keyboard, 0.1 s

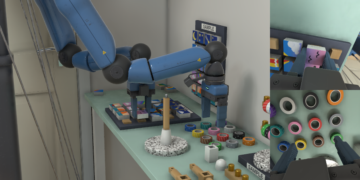R 254 491 1424, 0 100 0, 32 0 -95, 94. L 16 523 1592, 0 100 0, -96 0 -29, 41. Base. Camera 568, 0 26 96, 100 1 0

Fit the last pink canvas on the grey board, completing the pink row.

L> f3 x10
